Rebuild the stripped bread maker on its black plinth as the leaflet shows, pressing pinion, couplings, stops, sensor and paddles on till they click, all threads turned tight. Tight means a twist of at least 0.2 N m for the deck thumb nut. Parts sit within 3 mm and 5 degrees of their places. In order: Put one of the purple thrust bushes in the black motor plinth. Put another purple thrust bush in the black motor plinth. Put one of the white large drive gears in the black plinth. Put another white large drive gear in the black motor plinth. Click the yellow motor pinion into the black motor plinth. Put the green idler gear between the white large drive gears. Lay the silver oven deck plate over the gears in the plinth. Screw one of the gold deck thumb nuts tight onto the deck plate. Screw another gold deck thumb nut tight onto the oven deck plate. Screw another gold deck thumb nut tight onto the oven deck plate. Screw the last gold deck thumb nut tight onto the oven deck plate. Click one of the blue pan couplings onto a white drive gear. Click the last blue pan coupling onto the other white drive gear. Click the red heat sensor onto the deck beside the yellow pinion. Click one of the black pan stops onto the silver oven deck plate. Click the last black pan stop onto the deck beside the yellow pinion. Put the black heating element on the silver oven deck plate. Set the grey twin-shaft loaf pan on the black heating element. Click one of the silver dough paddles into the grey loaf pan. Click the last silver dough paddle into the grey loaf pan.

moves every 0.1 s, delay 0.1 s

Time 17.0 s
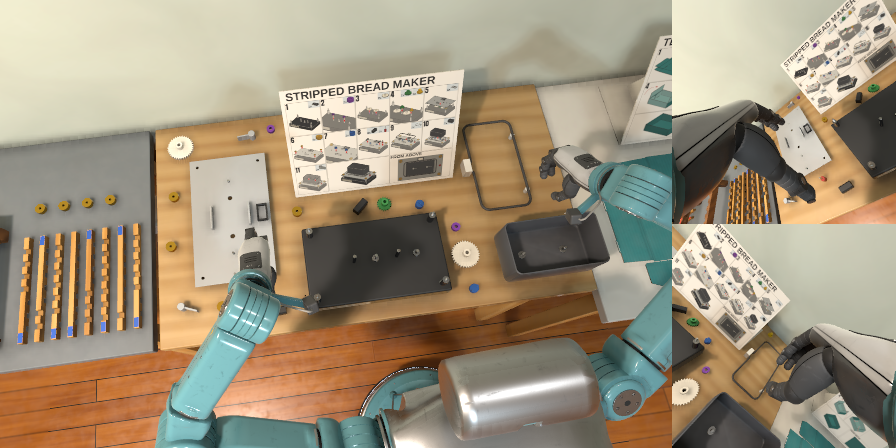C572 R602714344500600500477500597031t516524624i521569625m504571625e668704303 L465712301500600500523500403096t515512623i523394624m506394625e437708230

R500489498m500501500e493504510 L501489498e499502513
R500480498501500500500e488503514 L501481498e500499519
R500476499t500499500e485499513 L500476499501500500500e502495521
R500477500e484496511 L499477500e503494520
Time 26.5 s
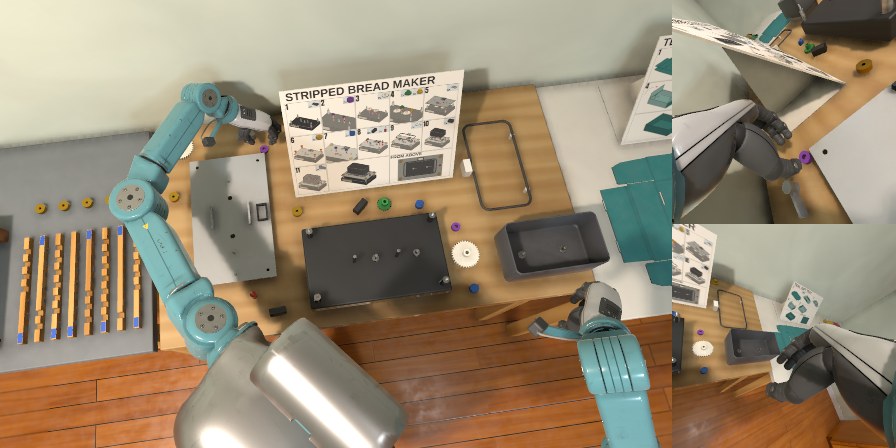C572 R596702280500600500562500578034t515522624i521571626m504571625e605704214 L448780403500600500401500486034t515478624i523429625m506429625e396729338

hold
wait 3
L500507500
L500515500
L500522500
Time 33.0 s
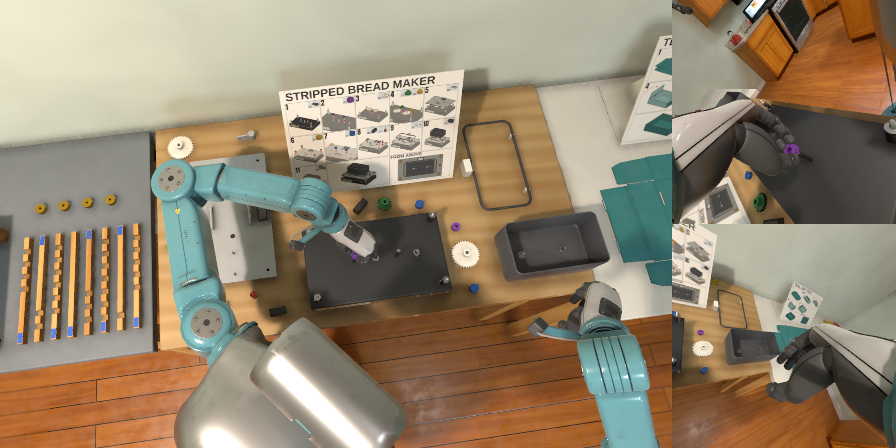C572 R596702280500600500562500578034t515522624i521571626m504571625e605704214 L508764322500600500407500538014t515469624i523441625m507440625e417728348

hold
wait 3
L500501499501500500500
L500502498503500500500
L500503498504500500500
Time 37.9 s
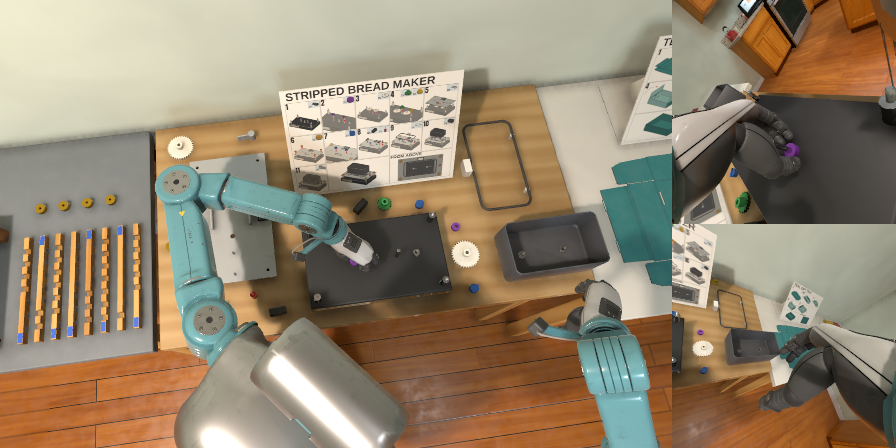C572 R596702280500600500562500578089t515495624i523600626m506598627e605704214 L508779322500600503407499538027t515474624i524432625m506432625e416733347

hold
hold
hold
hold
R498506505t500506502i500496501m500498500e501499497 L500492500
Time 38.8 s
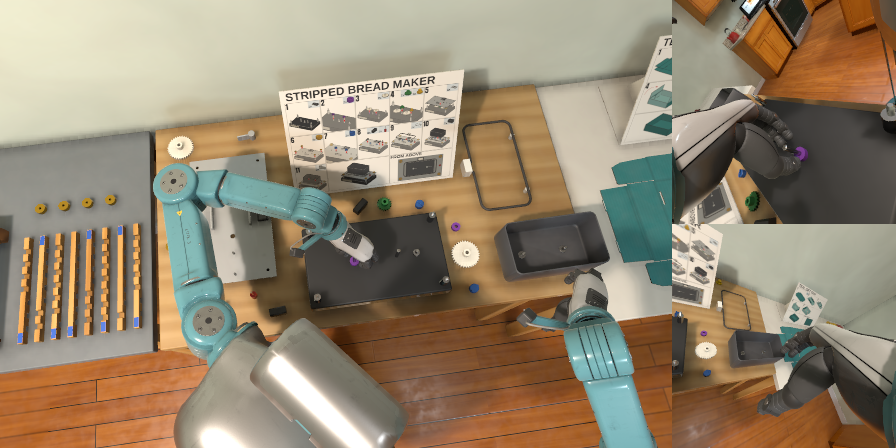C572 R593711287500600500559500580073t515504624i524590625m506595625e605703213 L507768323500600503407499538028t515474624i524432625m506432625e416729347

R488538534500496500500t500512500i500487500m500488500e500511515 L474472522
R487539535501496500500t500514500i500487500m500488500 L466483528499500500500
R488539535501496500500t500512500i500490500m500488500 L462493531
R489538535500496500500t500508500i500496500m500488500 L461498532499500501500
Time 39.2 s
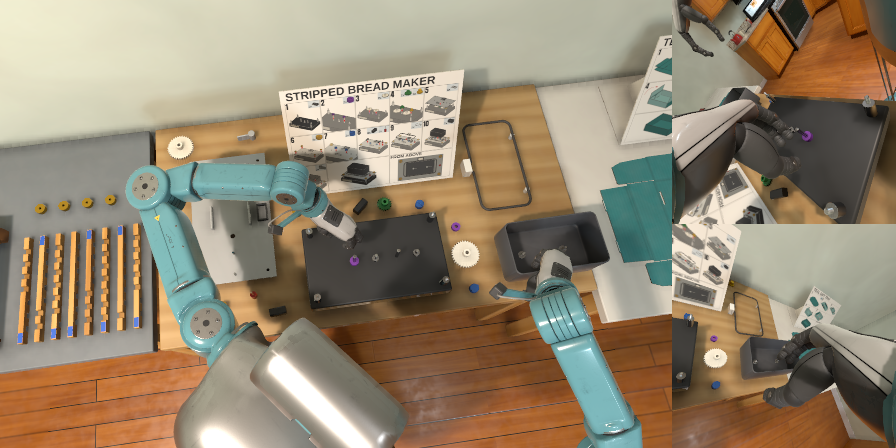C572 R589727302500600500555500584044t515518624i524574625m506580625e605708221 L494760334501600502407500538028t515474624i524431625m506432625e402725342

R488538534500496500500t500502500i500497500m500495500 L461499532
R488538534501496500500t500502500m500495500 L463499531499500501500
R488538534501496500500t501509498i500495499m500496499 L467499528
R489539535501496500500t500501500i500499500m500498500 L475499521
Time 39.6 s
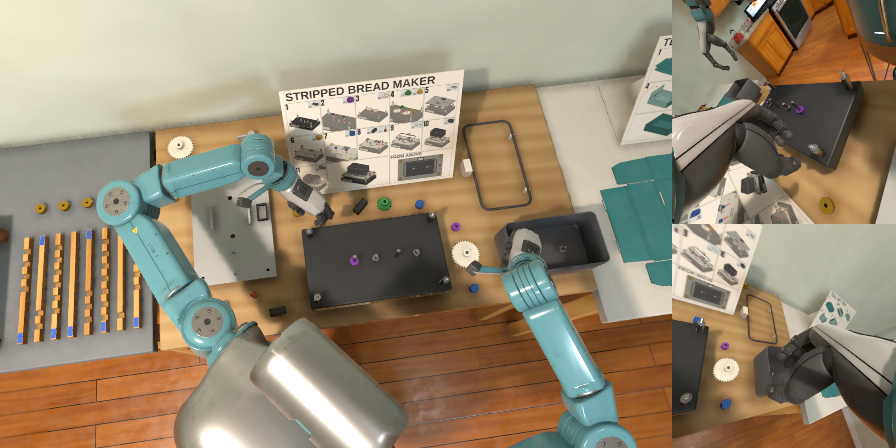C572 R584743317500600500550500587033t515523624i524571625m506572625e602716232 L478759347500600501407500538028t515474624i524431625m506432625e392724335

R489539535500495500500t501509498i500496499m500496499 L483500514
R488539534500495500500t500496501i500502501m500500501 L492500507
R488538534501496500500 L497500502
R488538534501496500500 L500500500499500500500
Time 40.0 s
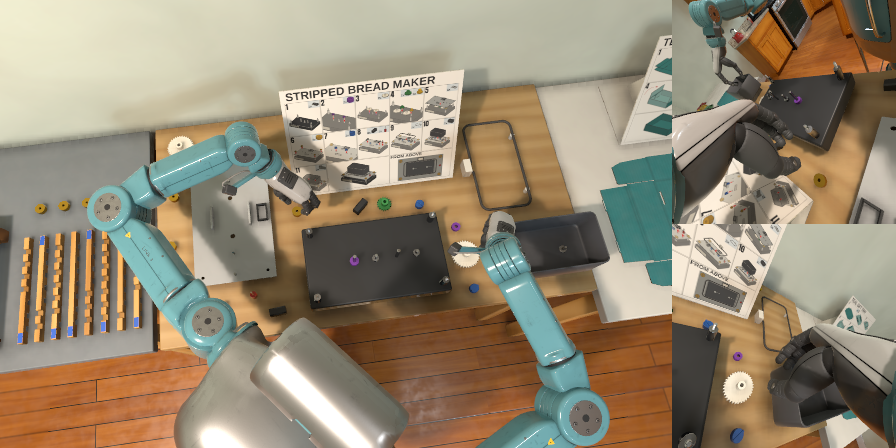C572 R579759331500600499544501590031t515525624i524571625m506571625e596724243 L474759351500600501407500538028t515474624i524431625m506432625e390724333

R489538534501496500500
R489536533501496500500 L500500500500500500500
R490533530501497499500
R494527520501498499500
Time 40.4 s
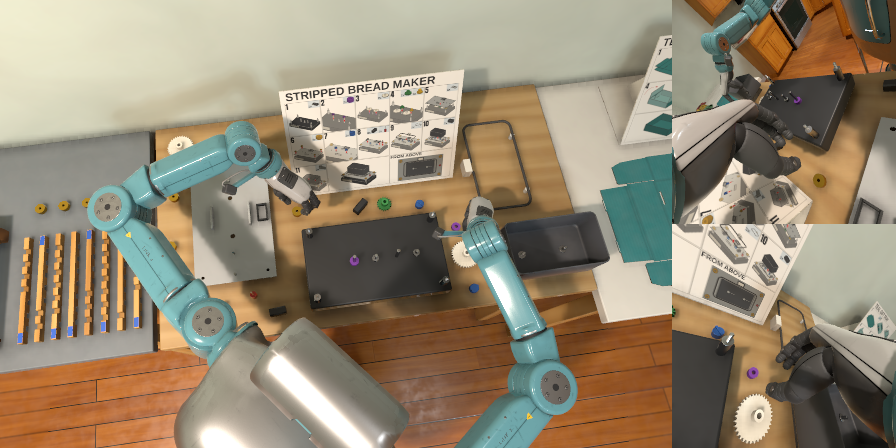C572 R574775345500600500539500592034t515522625i524571626m506571626e588732253 L474759351500600500407500538028t515474624i524431625m506432625e390724333

R497520510
R500510503500499500500
hold
hold
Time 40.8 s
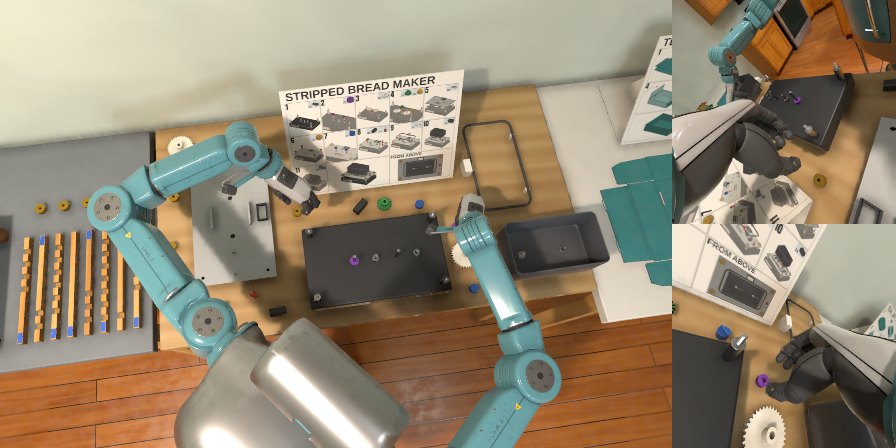C572 R573780348500600499537500593034t515522625i524571626m506571626e585735255 L474759351500600500407500538028t515474624i524431625m506432625e390724333

hold
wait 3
R501507501
R501516501
R501523500501500500500
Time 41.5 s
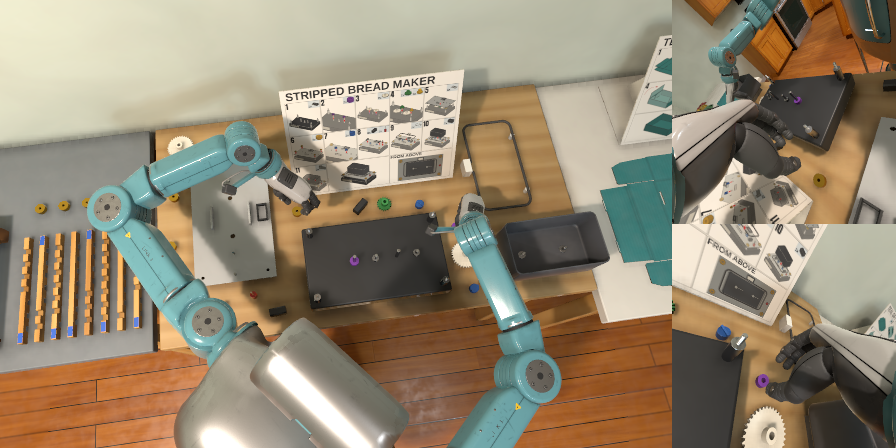C572 R574782348500600500537500593034t515522625i524571626m506571626e585736255 L474759350500600500407500538028t515474624i524431625m506432625e390724333

R500524500e499509498
R500519500e499506499
R500511500
R500506500
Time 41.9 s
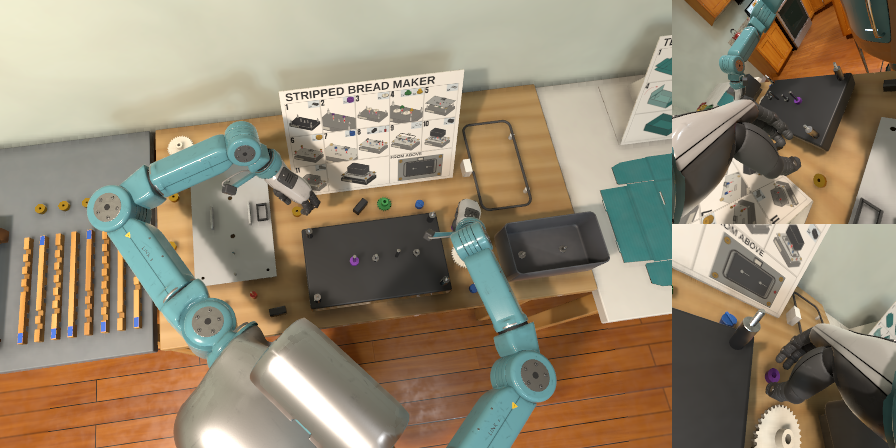C572 R574790348500600500537499593034t515522625i524571626m506571626e585739254 L474759350500600500407500538028t515474624i524431625m506432625e390724333

hold
hold
hold
Rt500506500i500494500m500494500
hold
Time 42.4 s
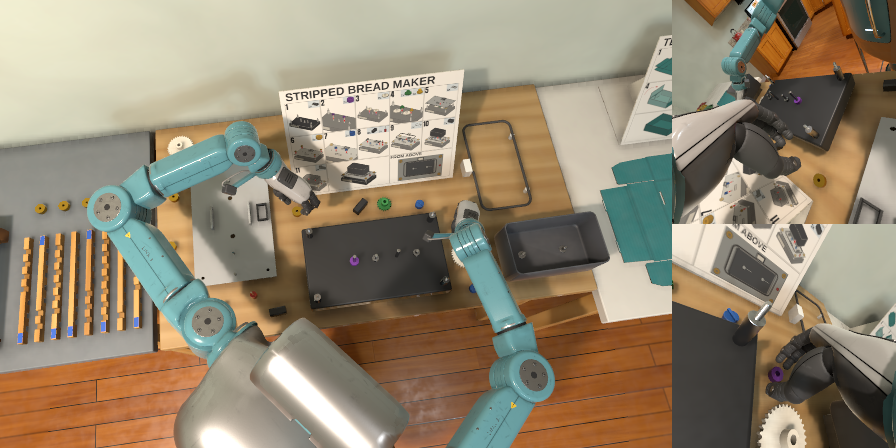C572 R574791348500600500537499593032t515523625i524570626m506570626e585740254 L474759350500600500407500538028t515474624i524431625m506432625e390724333

Rt500506500i500494500m500494500
Rt500505500i500494500m500494500
Rt500505500i500494500m500494500
Rt500505500i500494500m500494500
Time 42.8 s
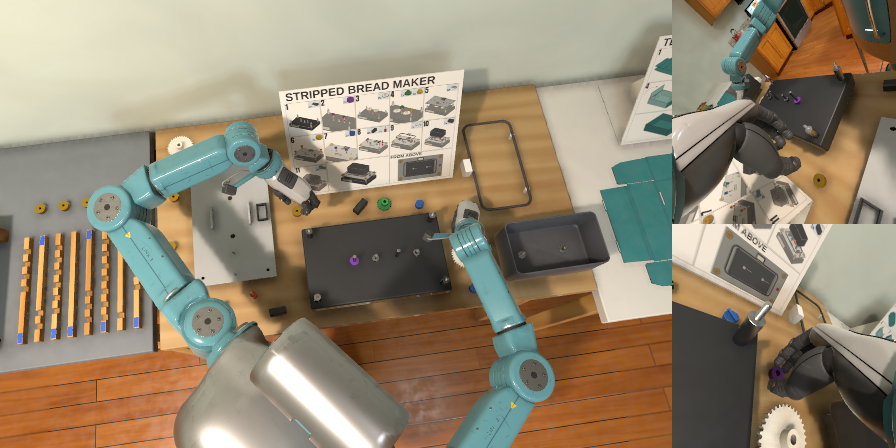C572 R574791348500600500537499593018t515529625i524562626m506562626e585740254 L474759350500600500407500538028t515474624i524431625m506432625e390724333

Rt500501500i500499500m500494500
Rt500504499i500497499m500498499
Rt501510497i499495498m500497497
Rt501512497i499494498
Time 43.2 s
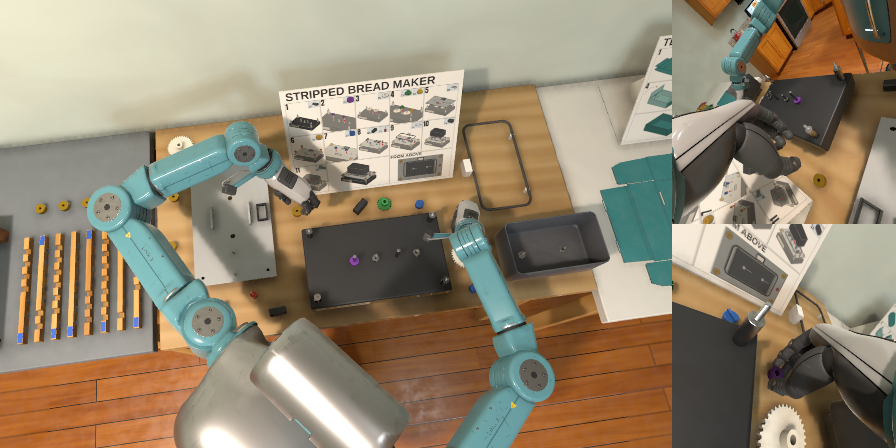C572 R574791348500600501537499593015t515530625i524561626m506559625e585740254 L474759351500600500407500538028t515474624i524431625m506432625e390724333

R500496500m500497498
R500489500i499493498m500496499
R500478500
R500466500
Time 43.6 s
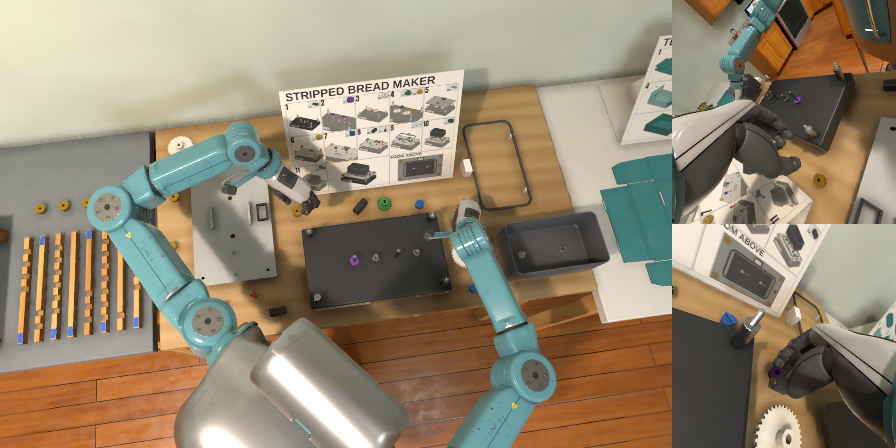C572 R574787348500600501537499593013t515531625i524561626m506558625e585738254 L474759351500600500407500538028t515474624i524431625m506432625e390724333

R496458497
R490455493
R481462485e507479497
R471474477
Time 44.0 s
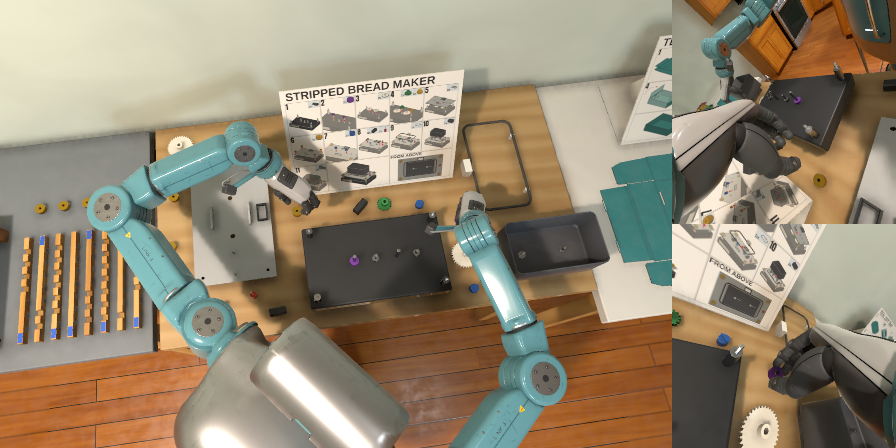C572 R570769345500600501537499593013t515531625i524560626m506558625e588729254 L474759351500600500407500538028t515474624i524431625m506432625e390724333

R463487471499500501500t501512496
R460493469t502514496i498492497m500495498
R459496469
R458497470i498491497e497497503
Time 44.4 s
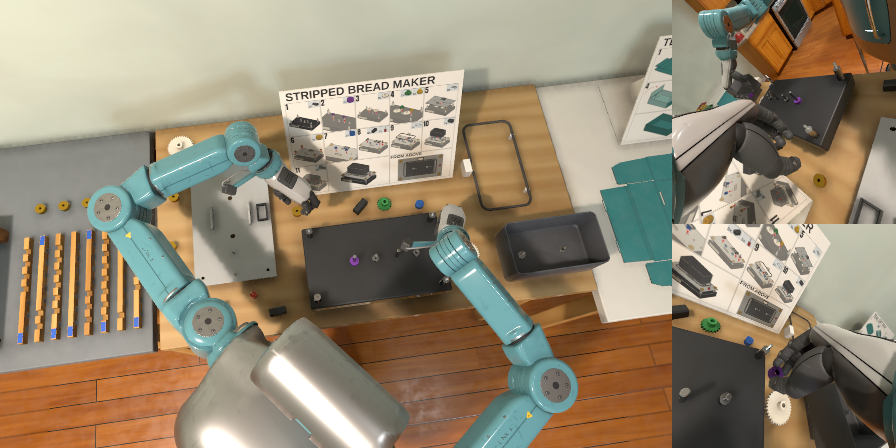C572 R554765332500600501537499593013t515532624i524561626m506558625e589728252 L474759350500600500407500538028t515474624i524431625m506432625e390724333

R457496476e491495509
R456495486e483494517
R463497495499501500500t502512497i499492498m500496499
R476502499t501510497i499493498m500497499
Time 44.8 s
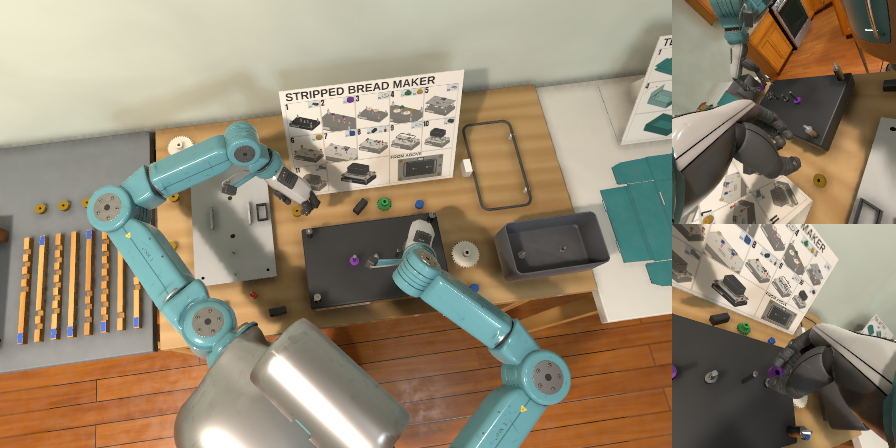C572 R536763326500600500538500593013t515532624i524561626m507558625e584726257 L474759351500600500407500538028t515474624i524431625m506432625e390724333

R489504500t501512496i499492497m500496498
R496503500t501510497i499493498m499497498
hold
hold
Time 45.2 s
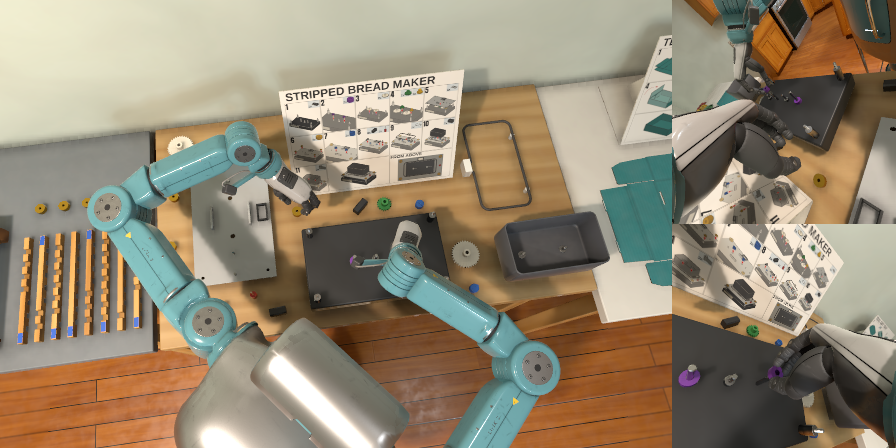C572 R533764326500600500538500592013t515531624i524561626m506558625e582726259 L474759351500600500407500538028t515474624i524431625m506432625e390724333

Rm500497499
hold
hold
hold
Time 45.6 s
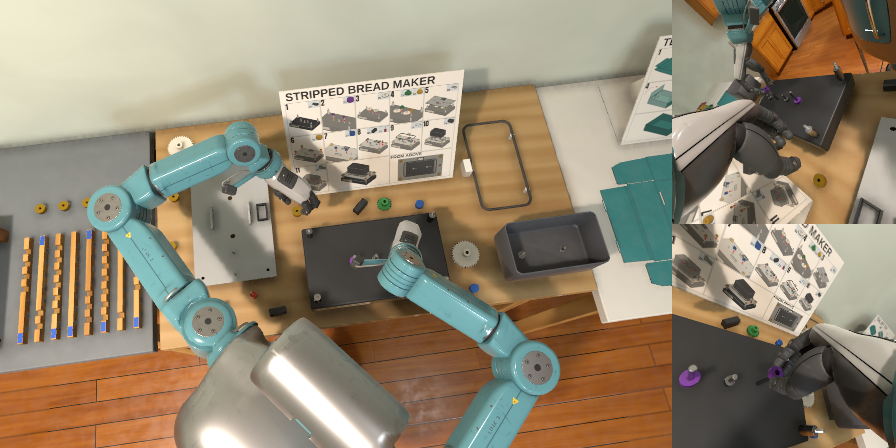C572 R533764326500600500538500592013t515531624i524561626m506559625e582727259 L474759351500600500407500538028t515474624i524431625m506432625e390724333

R501501500501500501500
R503502499503500503500
R503504498503500504500
R502505499
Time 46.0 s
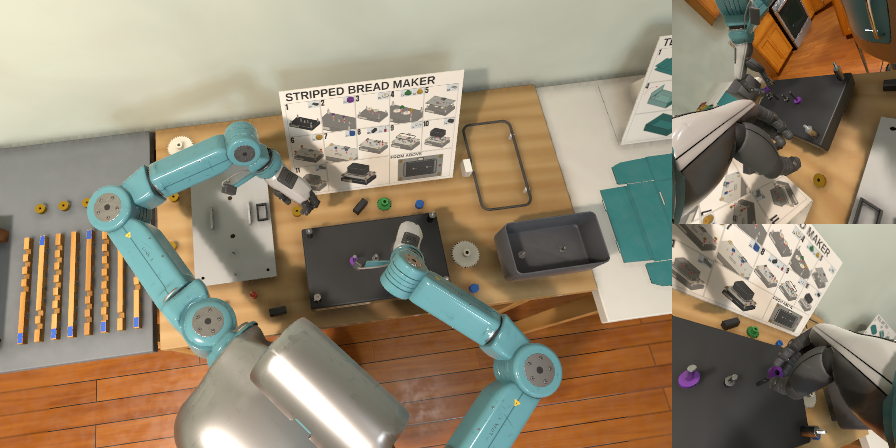C572 R534765325496600503538499592013t515531624i524561626m506559625e584728257 L474759350500600500407500538028t515474624i524431625m506432625e390724333

R500505500
R500506500
R500506500
R500506500
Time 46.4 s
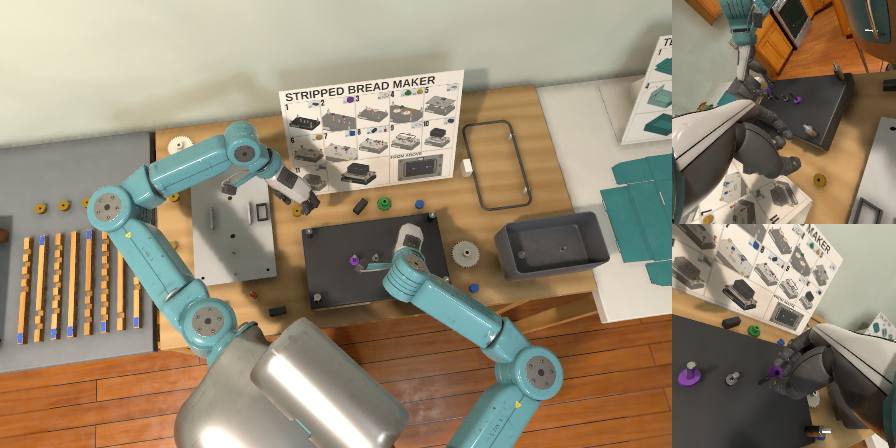C572 R534767325496600503538499592013t515531624i524561626m506559625e585730257 L474759351500600500407500538028t515474624i524431625m506432625e390724333

R500505500
R500505500
R501505500
R501506500
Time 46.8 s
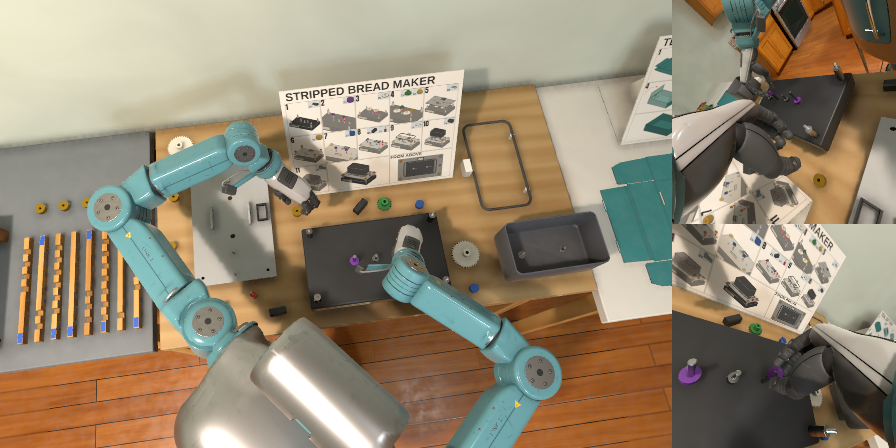C572 R534770325496600503538499592013t515531624i524561626m506559625e585731256 L474759351500600500407500538028t515474624i524431625m506432625e390724333

R500506500
R500506500t503510497i498492497
R500505500
R500505500
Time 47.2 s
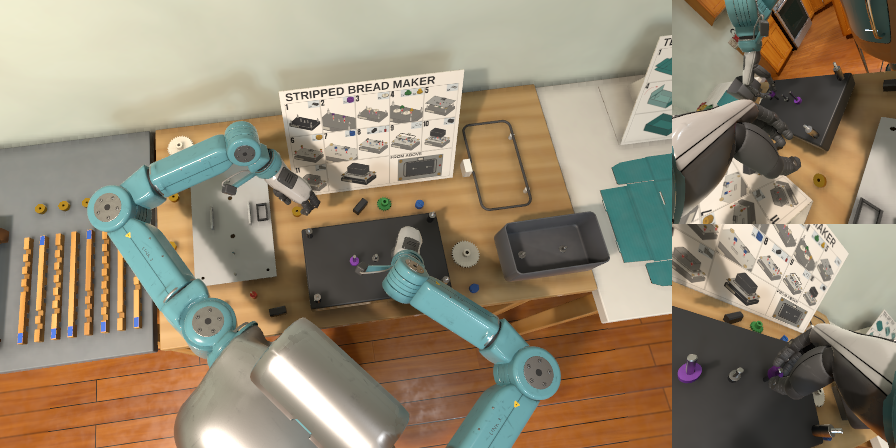C572 R534772325496600503538499592013t516531624i524560626m506558625e585733256 L474759351500600500407500538028t515474624i524431625m506432625e390724333

R500506500
R500506500
R500505500
R500505500t501510498m500499500
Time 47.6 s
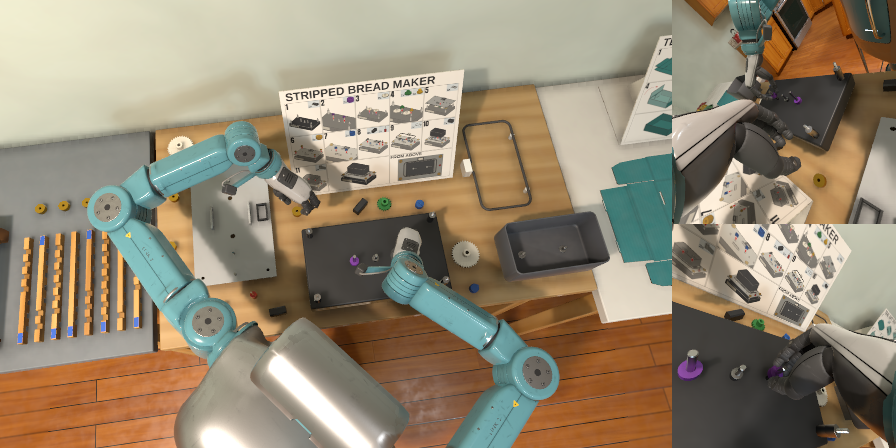C572 R534774325496600503538499592013t516531624i524561626m506558625e585734256 L474759351500600500407500538028t515474624i524431625m506432625e390724333

R500506500
R500506500
R500506500
R500505500
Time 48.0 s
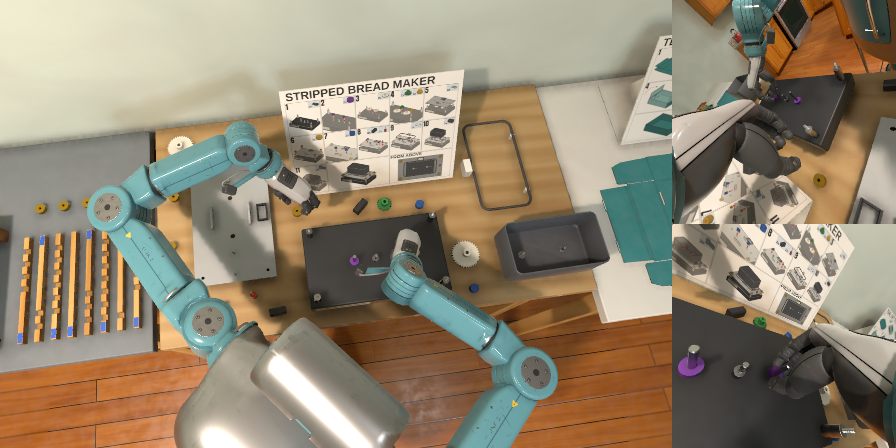C572 R534777325496600503538499592014t516531625i524560626m506559625e584736256 L474759351500600500407500538028t515474624i524431625m506432625e390724333

R500505500
R500505500
R500505500
hold
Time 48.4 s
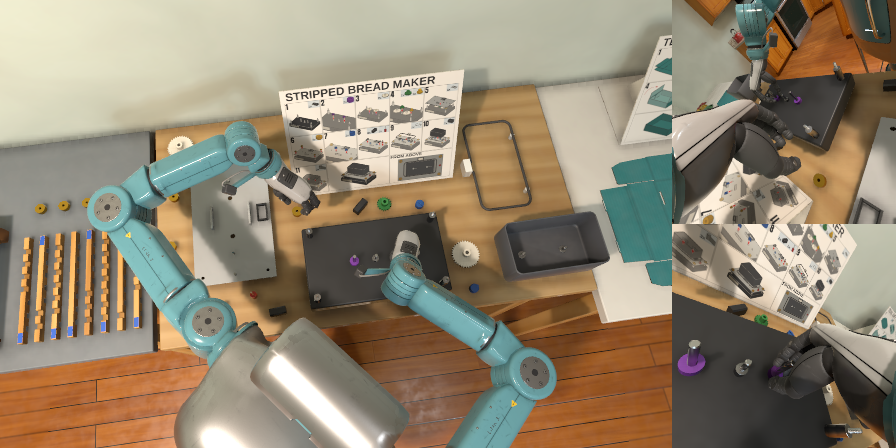C572 R534779326496600503538499592014t516531625i524560626m506558625e584737256 L474759350500600500407500538028t515474624i524431625m506432625e390724333

Rt501511497m500498499
Rt501513496m500497498
Rt502514496i498491498
Rt501511497i499493498m500497499
R500500500t500503499i500497499m500499500
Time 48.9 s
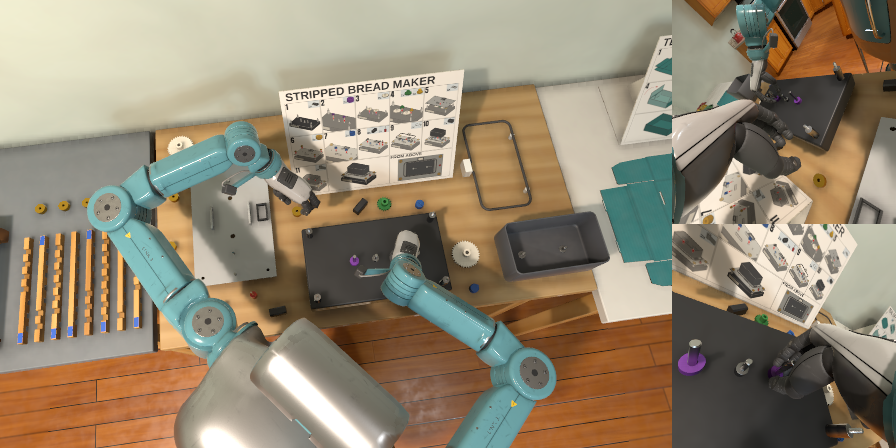C572 R534779325496600503538499592013t516532624i524561626m506558625e584737256 L474759350500600500407500538028t515474624i524431625m506432625e390724333

Rt500499500i500500499m500501500
R500499500t500498500i500501500m500501500
Rt500498500i500502500m500502500
Rt500498500i500502500m500503500
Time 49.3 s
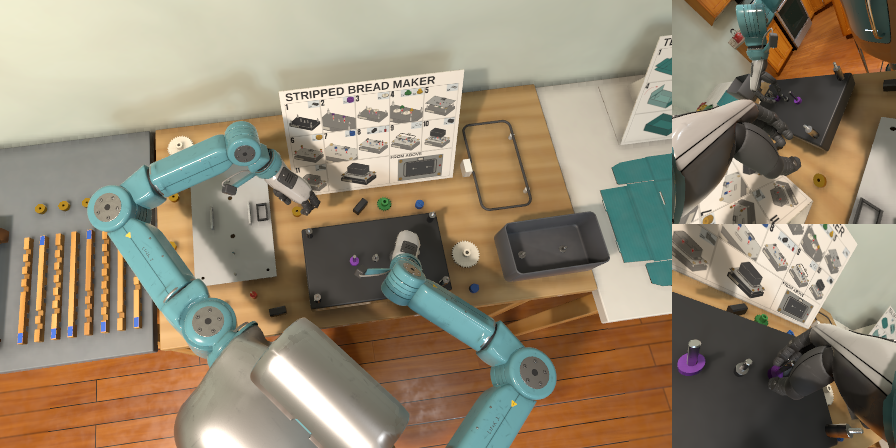C572 R534779325496600503538499592017t515529625i524562626m506560625e584737256 L474759351500600500407500538028t515474624i524431625m506432625e390724333

Rt500495500i500505500m500507500
Rt500496500i499506500m500508500
hold
Ri500502500
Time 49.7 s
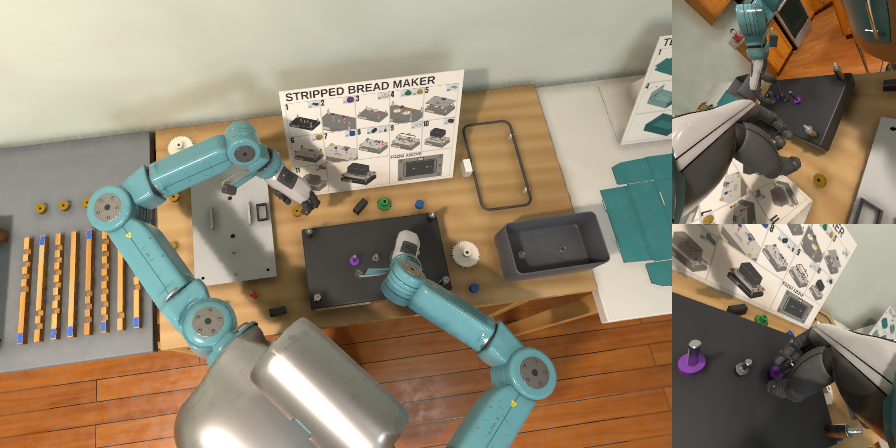C572 R534779325496600503538499592027t515525625i524568626m506567625e584737256 L474759351500600500407500538028t515474624i524431625m506432625e390724333

R500497500i500501500m500502500
R500490500m500501500e500491501
R504481501499500499500
R510472501
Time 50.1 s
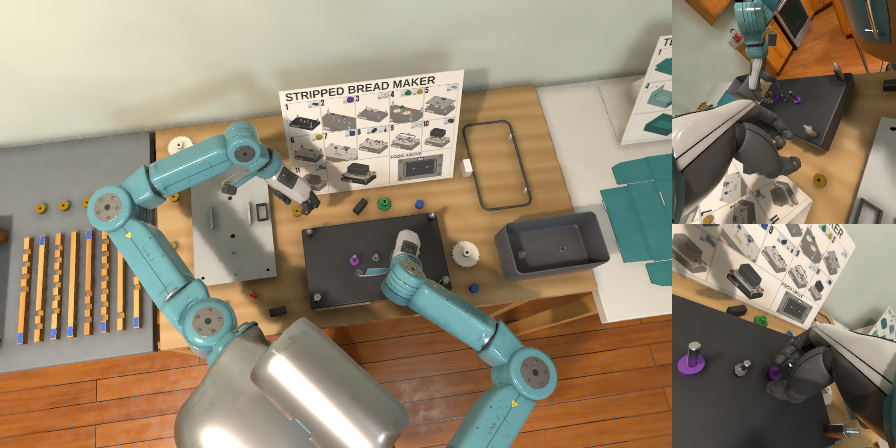C572 R534776325496600503538499592030t515525625i524569626m506569625e585733256 L474759351500600500407500538028t515474624i524431625m506432625e390723333

R522476502
R536488504500499499500
R546501505499499499500
R549508505
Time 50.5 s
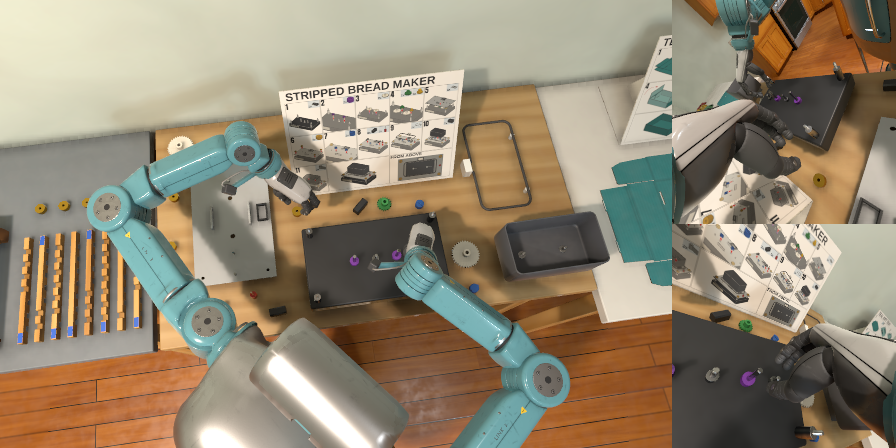C572 R546768327498600502538499593030t515525625i524569626m506569625e591730250 L474759351500600500407500538028t515474624i524431625m506432625e390724333

R548511505e517502479
R548511505500500499500
R546510505
R543510505499500499500
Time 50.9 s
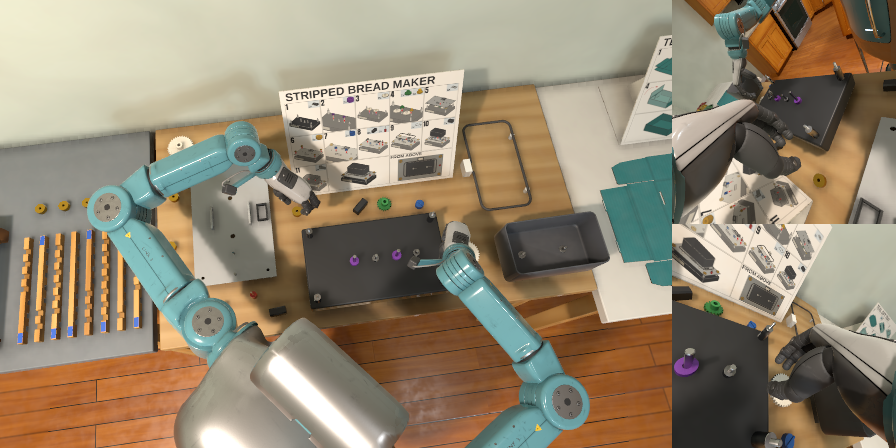C572 R566773329498600501537500593030t515525625i524569626m506569625e597732242 L474759351500600500407500538028t515474624i524431625m506432625e390724333

R533511504
R520512502500500499500
R508510501
R503505500500500499500
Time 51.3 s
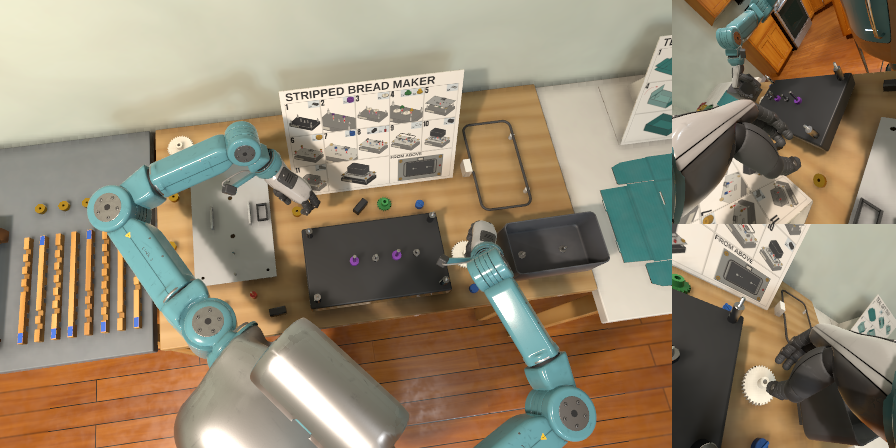C572 R578777330499600500537500593030t515525625i524569626m506569625e598734239 L474759351500600500407500538028t515474624i524431625m506432625e390724333

hold
R500500500
hold
hold
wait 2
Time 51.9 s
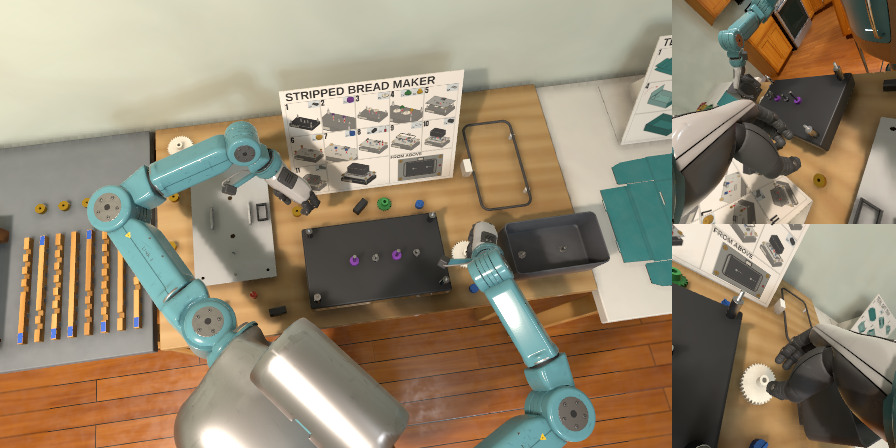C572 R578778330500600500537500593030t515525625i524569626m506569625e598734239 L474759351500600500407500538028t515474624i524431625m506432625e390724333

R500507500
R500515500
R500522500
R500524500
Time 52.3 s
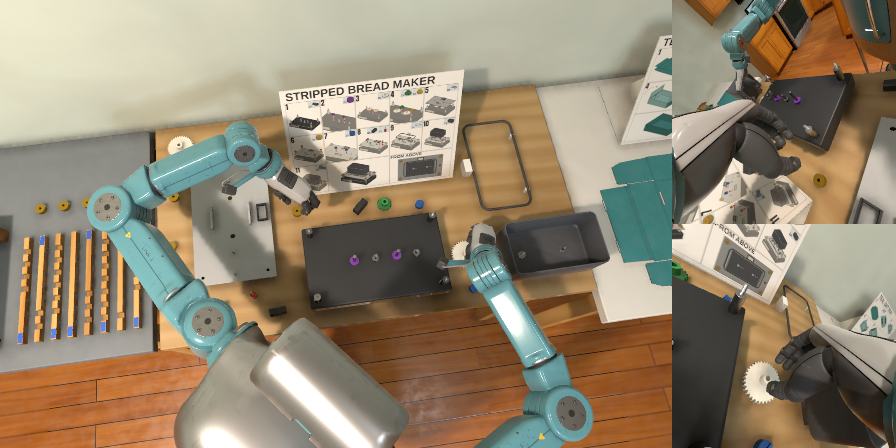C572 R578783330500600500537500593030t515525625i524569626m506569625e598737239 L474759351500600500407500538028t515474624i524431625m506432625e390724333

R500519500
R500512500
hold
hold
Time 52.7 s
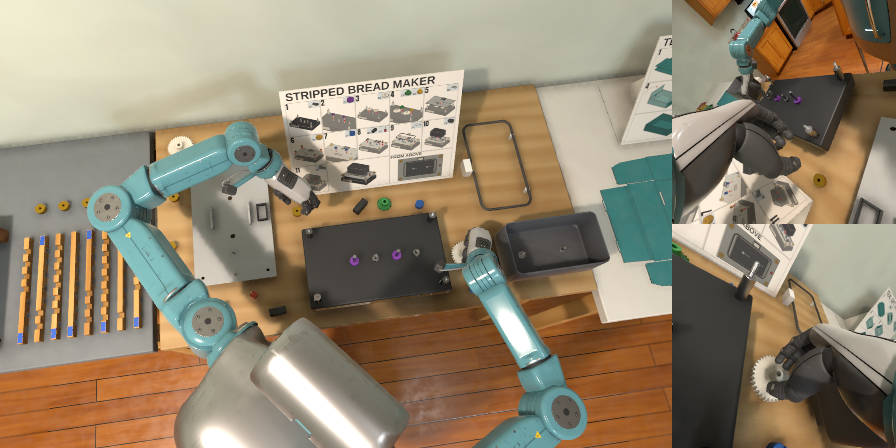C572 R578789330500600500537500593030t515525625i524569626m506569625e597740239 L474759351500600500407500538028t515474624i524431625m506432625e390724333

hold
Rt500506500i500494500m500495500
hold
Rt500506500i500493500m500495500
Rt500505500i500493500m500495500
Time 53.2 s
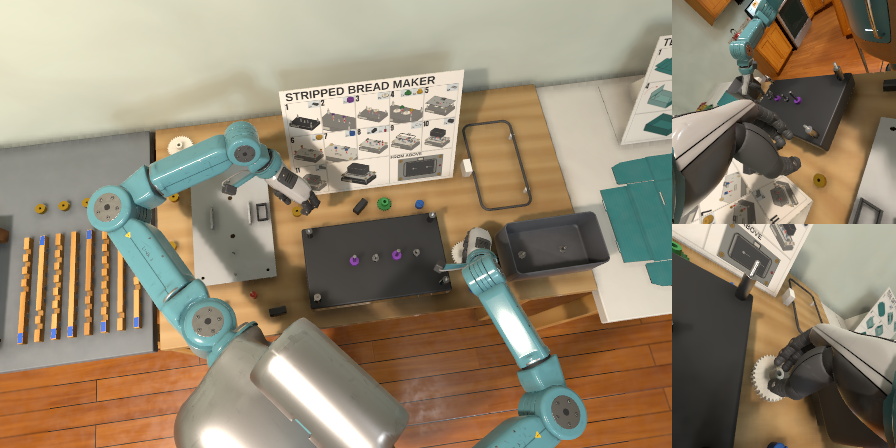C572 R578789330500600500537500593019t515530625i524563626m506565625e597740239 L474759351500600500407500538028t515474624i524431625m506432625e390724333

Rt500505500i500493500m500495500
Rt500505500i500493500m500495500
Rt500500499i500498499m500495500
Rm500495500
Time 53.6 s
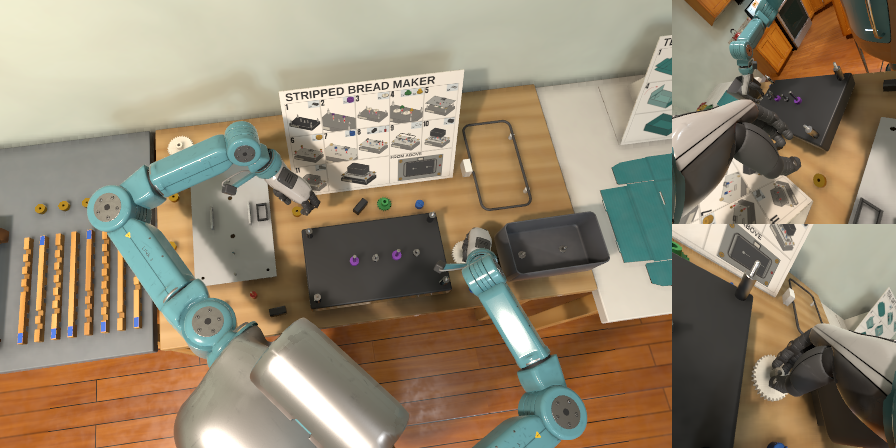C572 R578789330500600500537500593011t515533625i524558626m506559626e597740239 L474759351500600500407500538028t515474624i524431625m506432625e390724333

Rt501507498i499495498m500498499
Rt501513497i499493498m500498498
Rt501514497
Rt501512497m500497498
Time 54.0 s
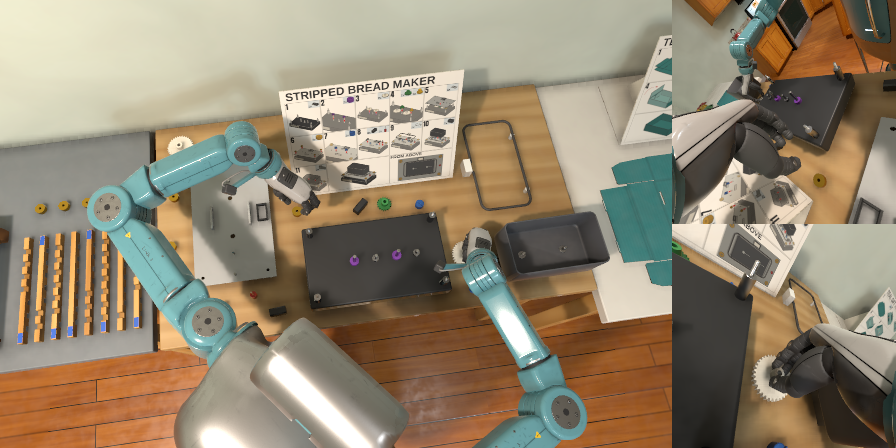C572 R578789330500600500537500593009t515534624i525557626m506559625e597740239 L474759351500600500407500538028t515474624i524431625m506432625e390724333

R500496500t501510497
R500488500m500495498e502490501
R496475500
R490462499
